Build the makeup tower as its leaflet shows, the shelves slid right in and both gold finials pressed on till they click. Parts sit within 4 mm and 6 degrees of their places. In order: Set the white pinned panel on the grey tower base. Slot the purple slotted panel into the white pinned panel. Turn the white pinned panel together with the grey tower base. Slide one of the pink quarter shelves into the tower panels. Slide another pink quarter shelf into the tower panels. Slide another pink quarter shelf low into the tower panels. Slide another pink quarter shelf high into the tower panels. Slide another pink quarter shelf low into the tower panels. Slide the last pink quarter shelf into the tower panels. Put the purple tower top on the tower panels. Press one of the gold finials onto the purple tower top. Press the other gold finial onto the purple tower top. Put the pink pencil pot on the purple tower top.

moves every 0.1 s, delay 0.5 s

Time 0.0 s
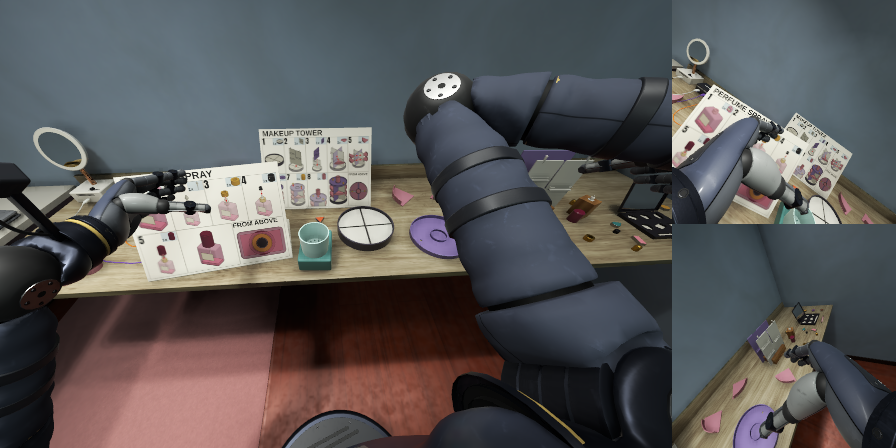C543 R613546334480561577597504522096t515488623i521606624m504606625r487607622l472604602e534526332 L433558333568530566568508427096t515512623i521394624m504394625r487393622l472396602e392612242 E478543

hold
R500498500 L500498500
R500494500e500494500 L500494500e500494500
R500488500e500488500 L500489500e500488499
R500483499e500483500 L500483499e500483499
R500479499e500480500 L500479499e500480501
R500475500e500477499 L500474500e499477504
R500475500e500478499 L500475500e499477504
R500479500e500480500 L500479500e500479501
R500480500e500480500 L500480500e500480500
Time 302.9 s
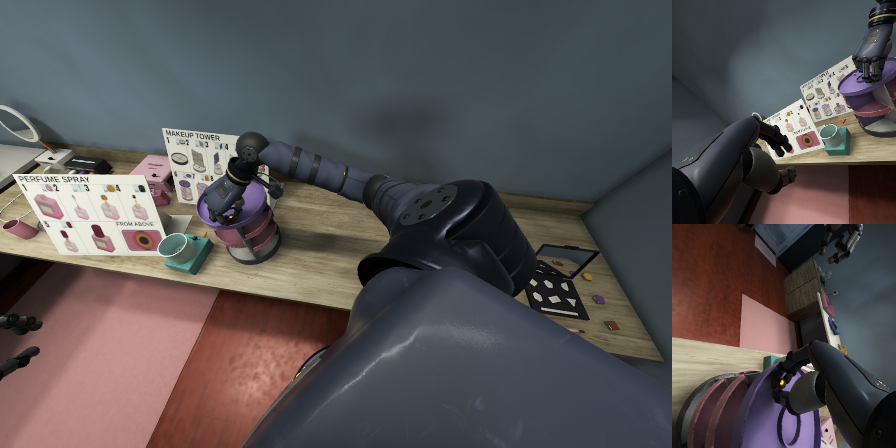C555 R425625345476595522430499428014t514531624i524560625m507561626r490543556l478542551e526602345 L377599264484590540534543416022t515471624i524435625m506435625r490459566l479461560e412612163 E448555

R501469501500502500500t501500500i499498500r500500502
R507472504500507500500i500495501r500500502l500500502
R515478508500512500500
R521490511500517500500r500499501
R524502513500521500500i500499500r500499501
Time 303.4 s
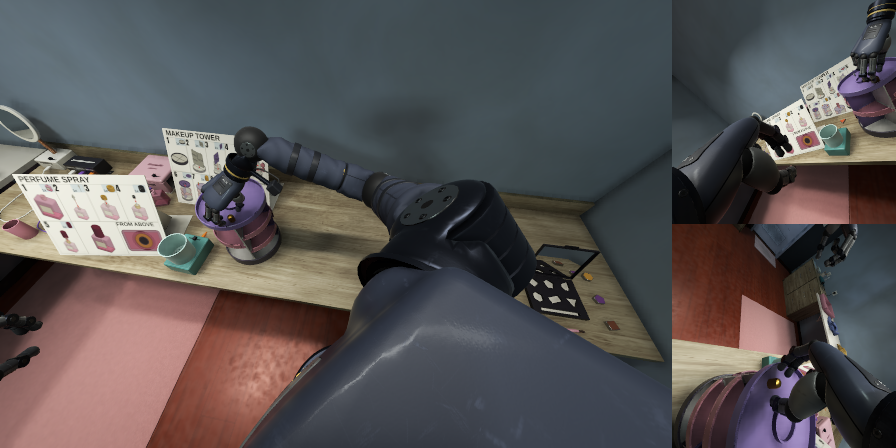C555 R425619345476595521430499428038t514521624i524577625m507572626r490541562l479539557e524599347 L377599264484590539534543416022t515471624i524435625m506435625r490459566l479461560e412612163 E448555

R525507513500522500500
R525507514500521500500r500499501
R526508514500521501500
R528508515500522502500
R529507515501522502500e532501491
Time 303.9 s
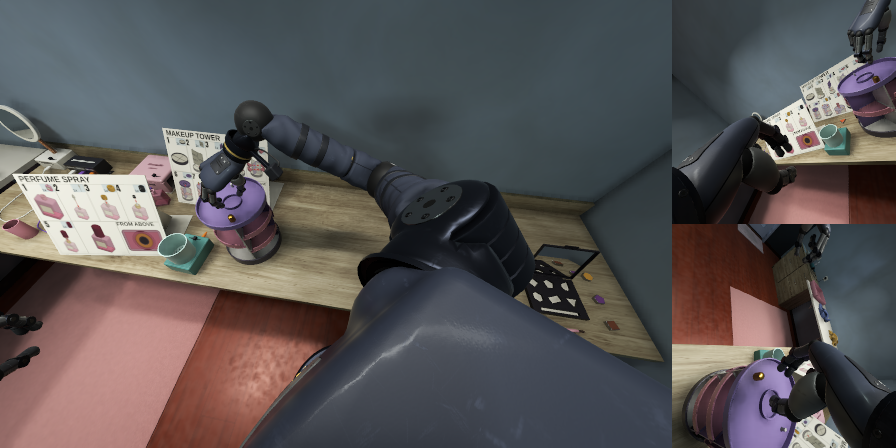C555 R433608349481595526417499445036t515521624i524573626m507572626r490541565l478539559e533596349 L377599264484590540534543416022t515471624i524435625m506435625r490459566l479461560e412612163 E448555

R530507515502521503500e531501489
R530508516503521503500
R531508517503521503500
R532507517504521504500
R534507517504521504500
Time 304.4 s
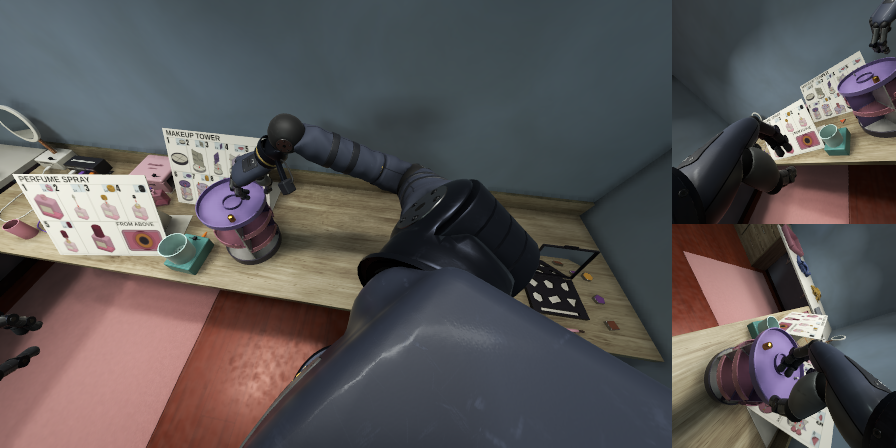C555 R449613358492594532401496487036t515521624i524572626m507572626r490540566l479539560e551596346 L377599264484590540534543416022t515471624i524435625m506435625r490459566l479461560e412612163 E448555

R535508517504521503500
R536508518504521503500e521509475
R538508518504521503500e519513472
R540508519504521503500
R542508519504521503500
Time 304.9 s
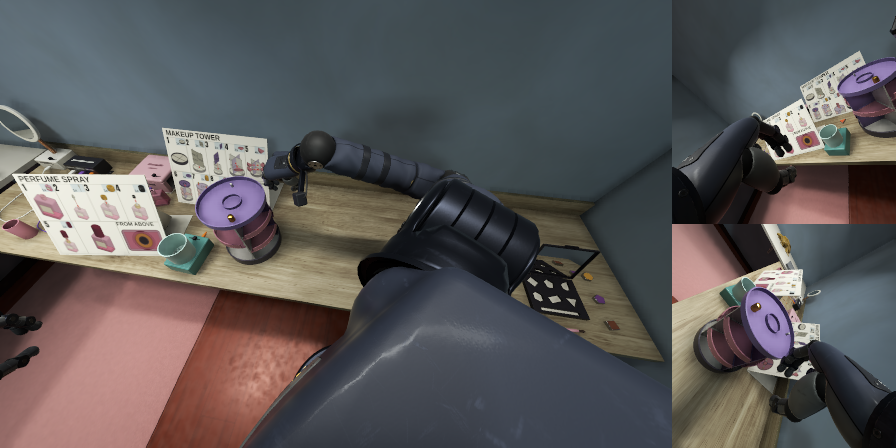C555 R465616367498592539403489523036t515521624i524572626m507572626r490540566l479539560e568595338 L377599264484590540534543416022t515471624i524435625m506435625r490459566l479461560e412612163 E448555

R543508519504521502500
R545508518504522502500
R547509516504522502500
R549509513504521502500
R550508510503521502500
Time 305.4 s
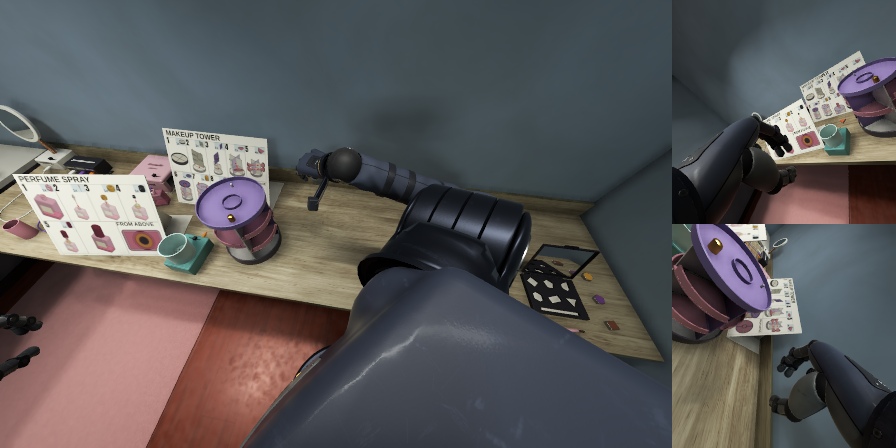C555 R486620377508590544421479557036t515521624i524572626m507572626r490540566l479539560e579601323 L377599264484590540534543416022t515471624i524435625m506435625r490459566l479461560e412612163 E448555

R551508507503521501500e505508469
R548508504503519501500e504506472
R530506501501512500500
hold
hold
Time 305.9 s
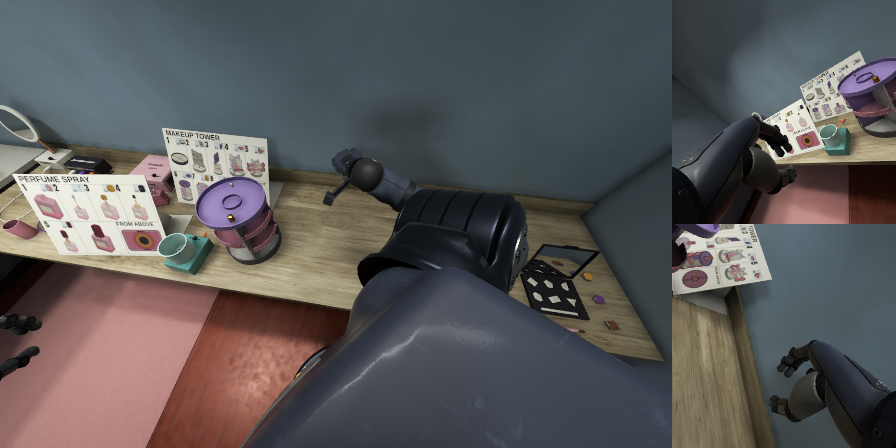C555 R513624386521587544450470582036t515521624i524572626m507572626r490540566l479539560e584608305 L377599264484590540534543416022t515471624i524435625m506435625r490459566l479461560e412612163 E448555

hold
R500500500500500500500
hold
R512501499501504501500
R532504498501512501500
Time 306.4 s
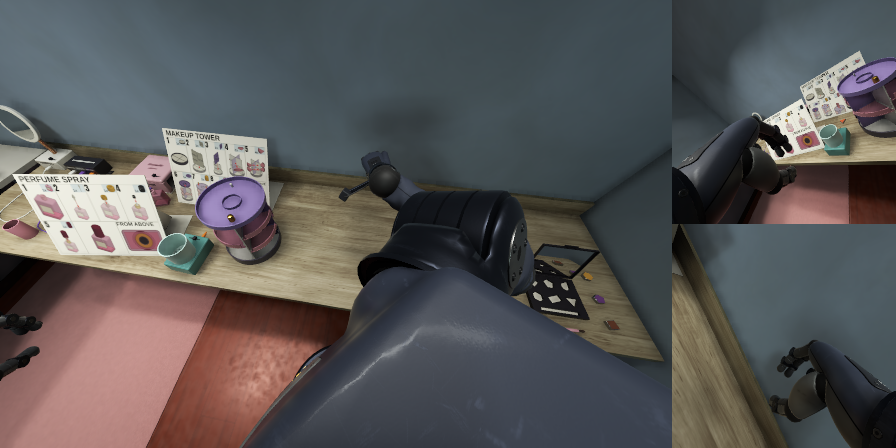C555 R529626387529586541470467590036t515521624i524572626m507572626r490540566l479539560e585609297 L377599264484590540534543416022t515471624i524435625m506435625r490459566l479461560e412612163 E448555

R547506496502517501500
R552507494502518501500e502502471
R552507491502519501500e501501473
R550506489502519501500e499502474
R549506486502519501500e497503474
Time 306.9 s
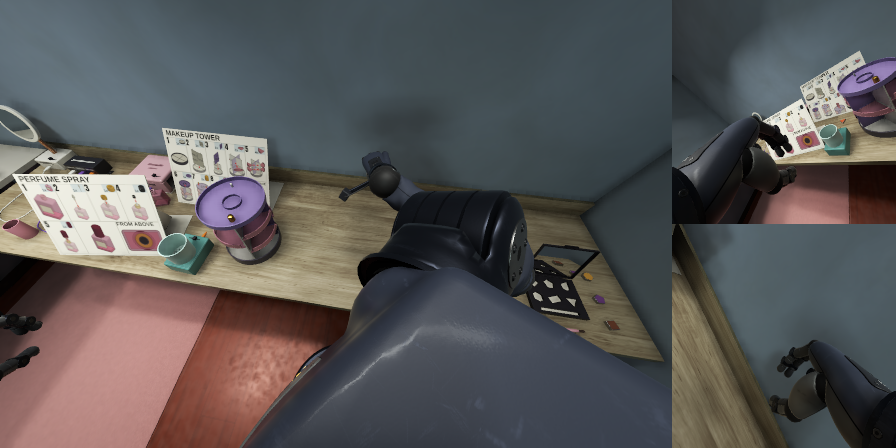C555 R533627387531586540475467591036t515521624i524572626m507572626r490540566l479539560e585610293 L377599264484590539534543416022t515471624i524435625m506435625r490459566l479461560e412612163 E448555

R548506482501519501500e496502474
R547506479501518500500e495502474
R546506477501518500500e495501475
R545506475501518501500e494501476
R543506473501518501500e493500477
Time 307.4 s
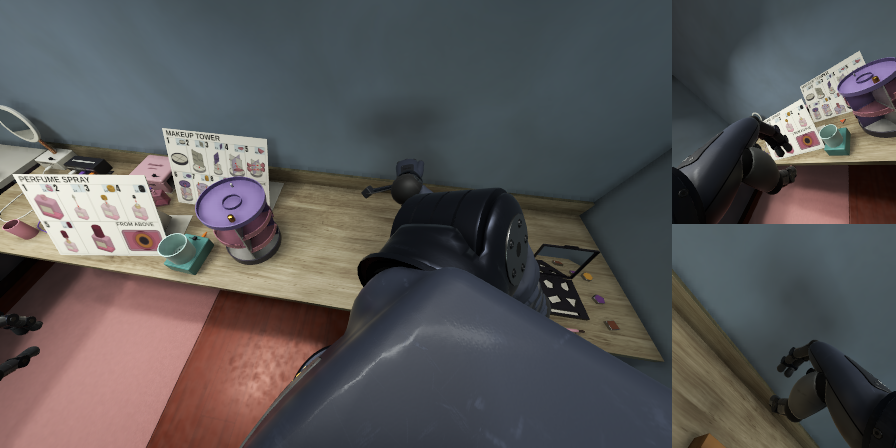C555 R561630382541586531508463593036t515521624i524572626m507572626r490540566l479539560e585611277 L377599264484590540534543416022t515471624i524435625m506435625r490459566l479461560e412612163 E448555

R542507471501519501500e493500478
R540507468501519501500e492501479
R538506466501519501500e490502480
R536506463501520501500e489502481
R533507461501521502500e487502482
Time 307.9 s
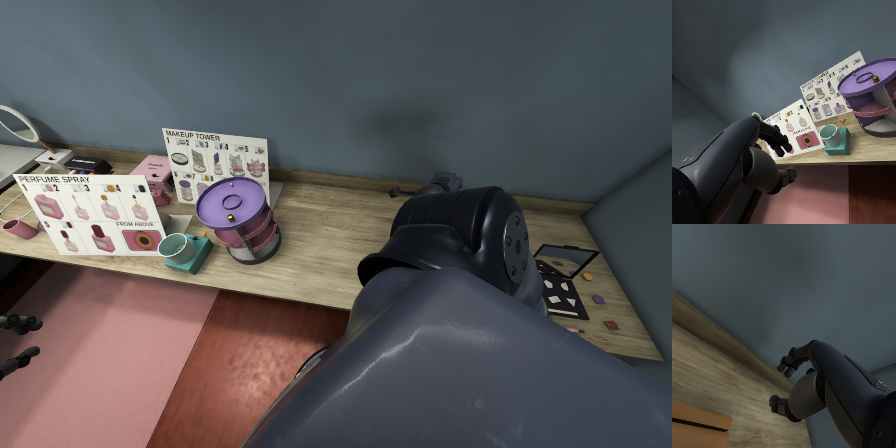C555 R587634369547587517540462583036t515521624i524572626m507572626r490540566l479539560e582612263 L377599264484590540534543416022t515471624i524435625m506435625r490459566l479461560e412612163 E448555

R530507459501521502500e486502483
R527507458501521502500e495496483
R524507457501521502500e504489484
R521507458500522503500e512483487
R518507459499521505500e516480490
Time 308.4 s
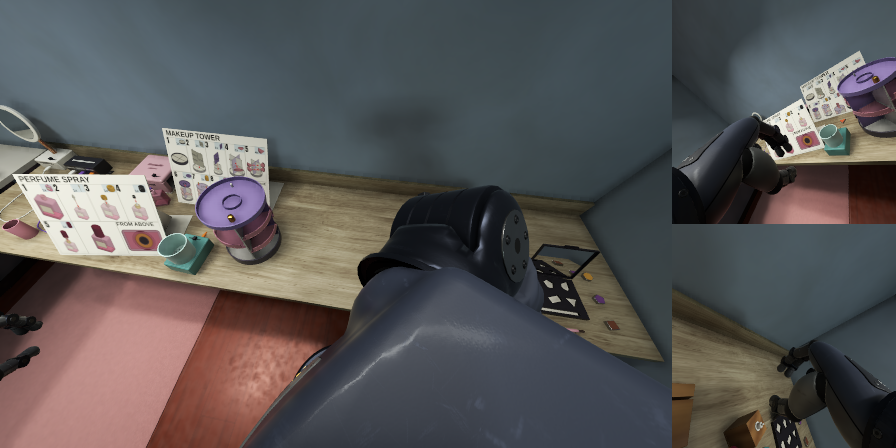C555 R608637350548588501568462562036t515521624i524572626m507572626r490540566l479539560e577612252 L377599264484590540534543416022t515471624i524435625m506435625r490459566l479461560e412612163 E448555

R515507462499521507500e514482492
R512506464498521508500e510487494
R508506466498520509500e507489496
R505505468498519510500e507489496
R504505469498518511500e507489496
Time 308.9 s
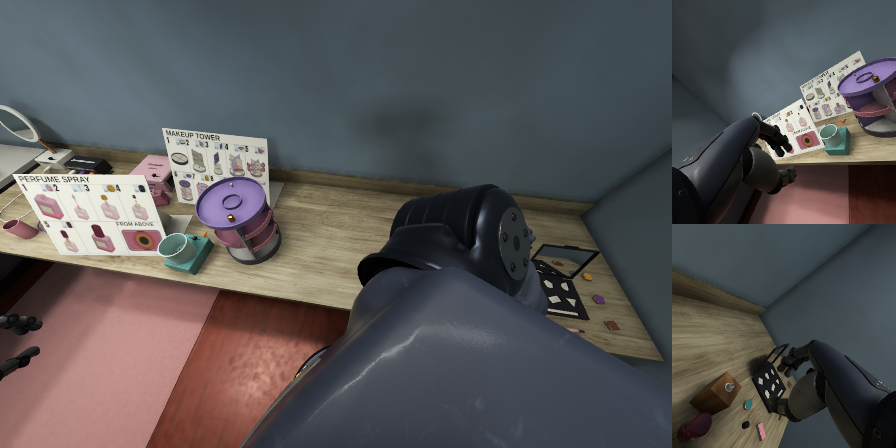C555 R622642326540590485589466529036t515521624i524572626m507572626r490540566l479539560e579606244 L377599264484590540534543416022t515471624i524435625m506435625r490459566l479461560e412612163 E448555

R503506470499518511500e508487495
R503508470500519511500e508484493
R503512471500518511500e508483492
R502522477500514509500e507486495
R501536488500507504500e501500501
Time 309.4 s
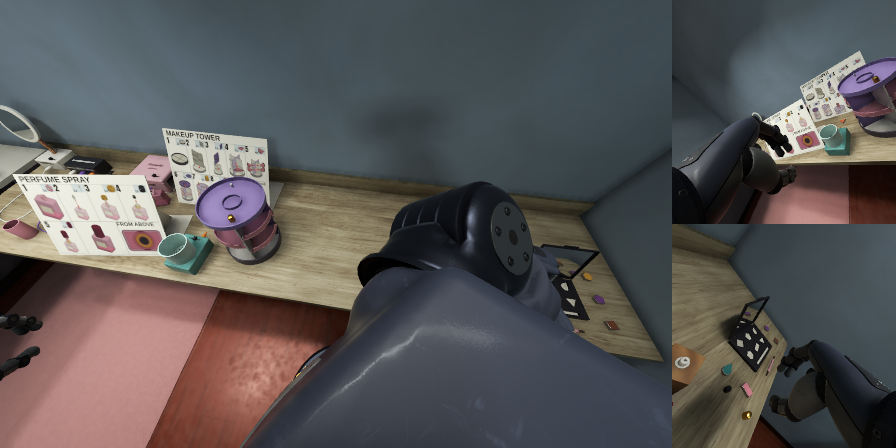C555 R626645306516595471598482494036t515521624i524572626m507572626r490540566l479539560e583599240 L377599264484590540534543416022t515471624i524435625m506435625r490459566l479461560e412612163 E448555

R500543497500502501500e496512506
R499542500e494516508
R500534501
R500524501
R500514500
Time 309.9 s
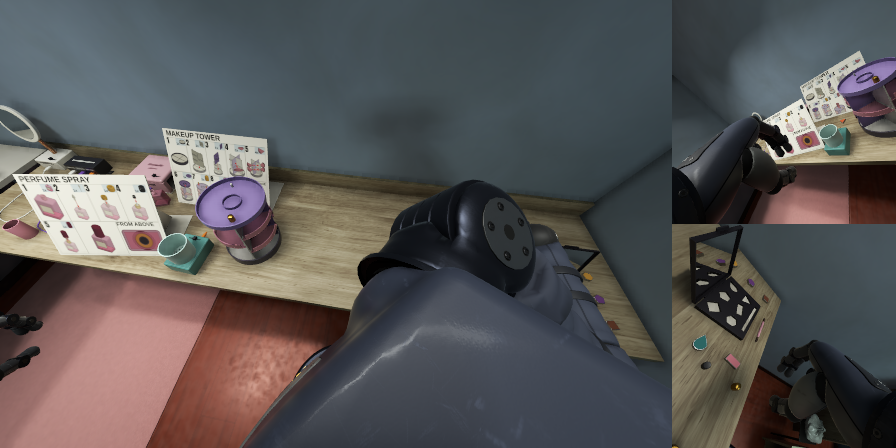C555 R626654292489595471594500465036t515521624i524572626m507572626r490540566l479539560e586593238 L377599264484590540534543416022t515471624i524435625m506435625r490459566l479461560e412612163 E448555

hold
hold
R500500500
hold
hold
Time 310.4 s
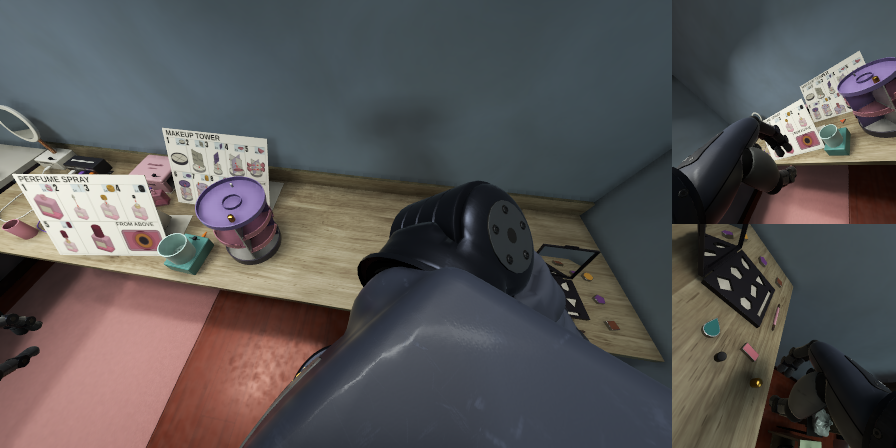C555 R626672291488595471593500464036t515521624i524572626m507572626r490540566l479539560e584600242 L377599264484590539534543416022t515471624i524435625m506435625r490459566l479461560e412612163 E448555

hold
R501508501
R502516503501500500500
R501519503
R501517501
R501515500
R500512500
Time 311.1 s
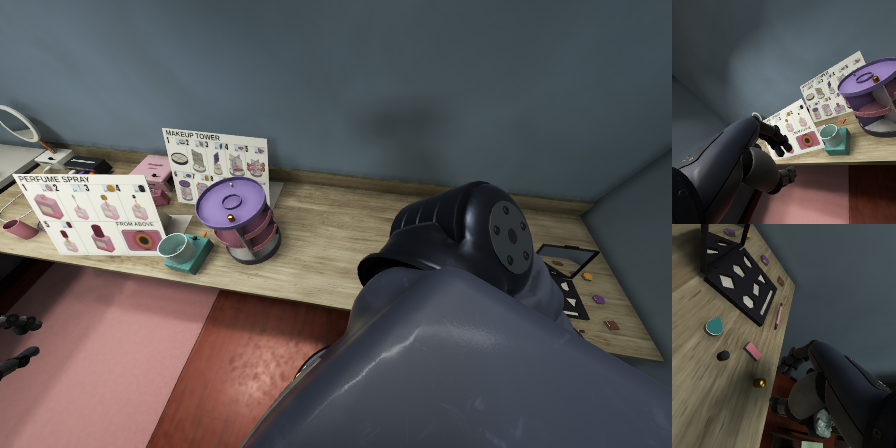C555 R626673291489595471593500464036t515521624i524572626m507572626r490540566l479539560e584600242 L377599264484590540534543416022t515471624i524435625m506435625r490459566l479461560e412612163 E448555

R499507500
R500502500
hold
hold
Rt500504500i500495500m500495500
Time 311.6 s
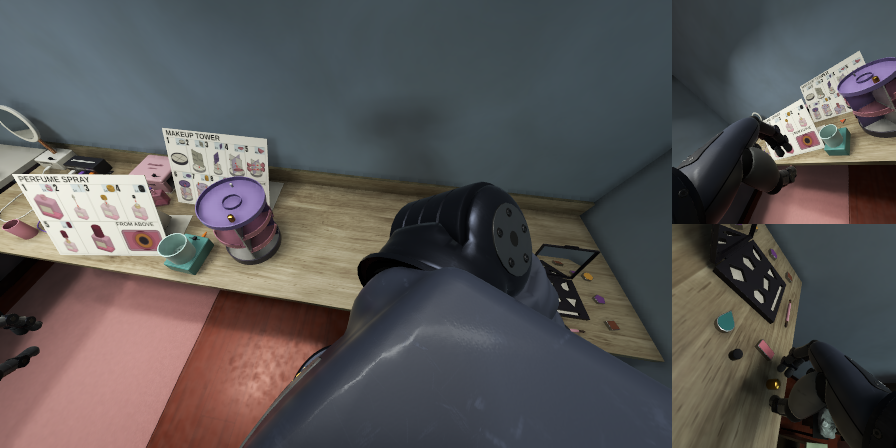C555 R627683292488595472593500464036t515521624i524572626m507572626r490540566l479539560e582604245 L377599264484590539534543416022t515471624i524435625m506435625r490459566l479461560e412612163 E448555

Ri500494500m500494500
Rt500504500i500494500m500494500
Rt500504500i500494500m500494500
Rt500504500i500494500m500494500
Rt500504500i500494500m500494500
Rt500504500i500494500m500494500
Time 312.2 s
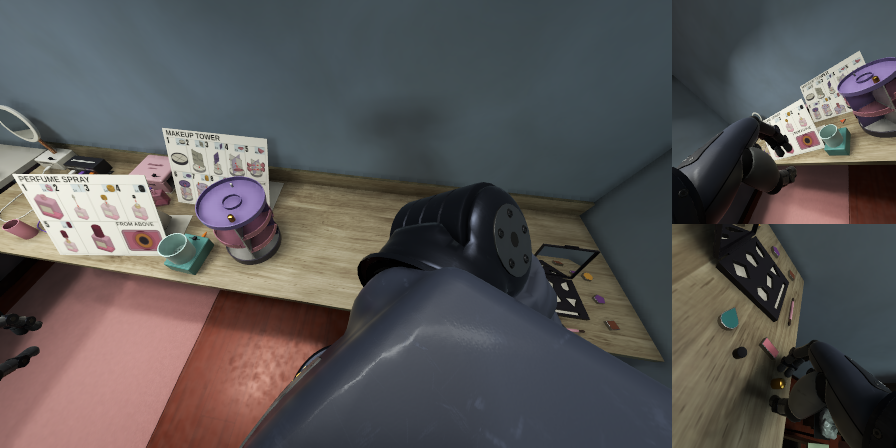C555 R627684292489595472593500464032t515523624i524570626m507570626r490540566l479539560e582604246 L377599264484590540534543416022t515471624i524435625m506435625r490459566l479461560e412612163 E448555

Rt500504500i500494500m500494500
Rt500504500i500493499m500494499
Rt499500500i500493499m500494499
Rt500508498i499496498m499496498r500500499l500500499
Rt502517494i498494497m499494496r500500497l500500497
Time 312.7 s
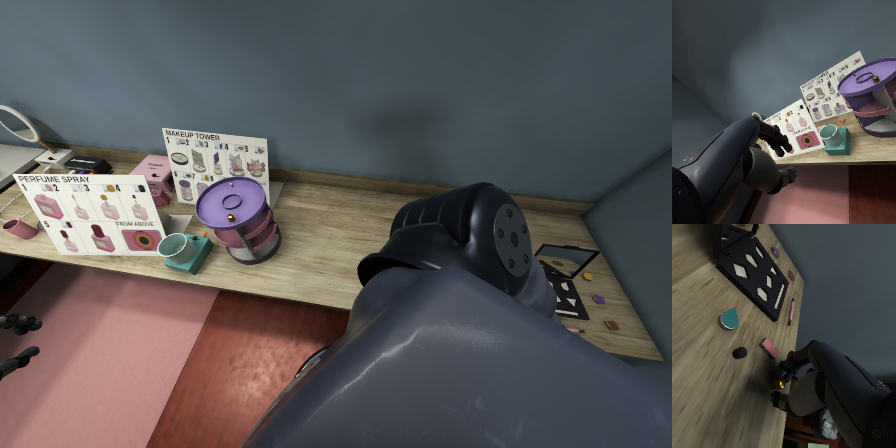C555 R627684292489595472593500464017t515529624i524561626m507560626r490540566l479539560e582604246 L377599264484590540534543416022t515471624i524435625m506435625r490459566l479461560e412612163 E448555

R500498500t503525491i498493496m499492495l501500497
R500488500t503523492i498491497r500500497
R500477500t502521493i498489496m499490495r500500497l501501498
R500470499t502520493i497489496l501500498e507486491
R500468501500499500500r500500497l500500498
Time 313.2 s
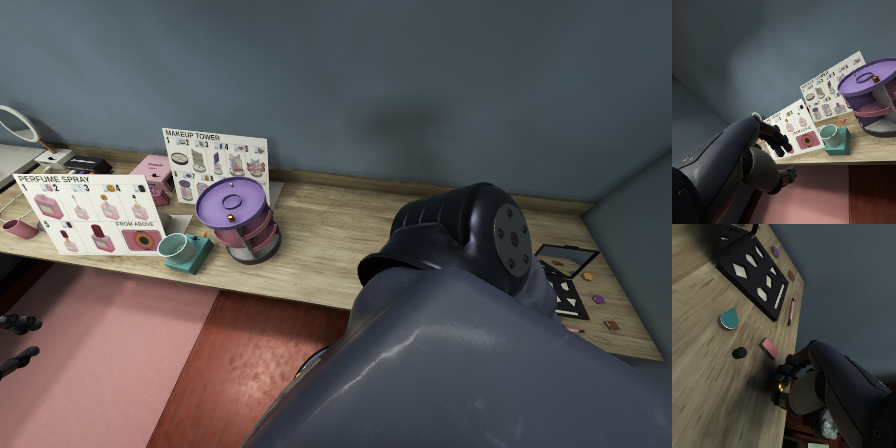C555 R627684292489595472593500464010t515530624i524555625m506555625r490540565l478539558e582604246 L377599264484590540534543416022t515471624i524435625m506435625r490459566l479461560e412612163 E448555

R500468509499495497500r500500497l500500498
R499470517498489493500
R498478525498484491500r500501498l500501498
R498486528498482490500
R498490529500481489500
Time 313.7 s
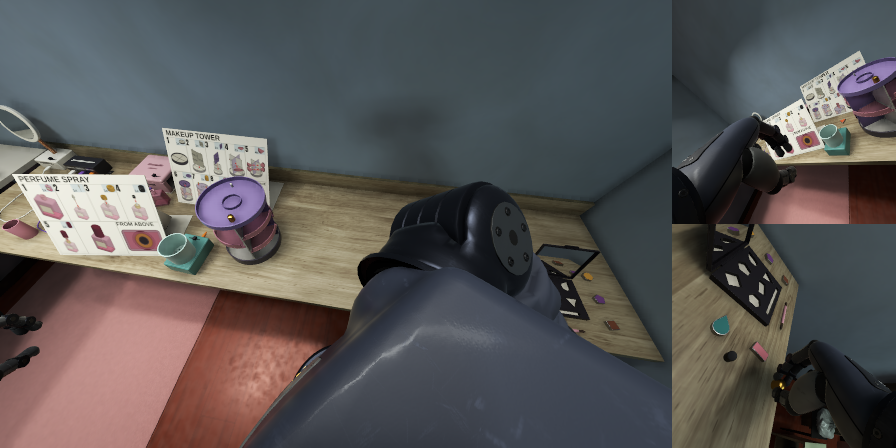C555 R627673292489595472593500464007t516533624i524556625m505555625r490540561l479540555e584599242 L377599264484590539534543416022t515471624i524435625m506435625r490459566l479461560e412612163 E448555

R498490529500481489500t501520493r499501499l500501499e510492508
R496489530501481489500e511492510
R493489532501480490500
R490489535500479492500r500501499
R487489538500479494500
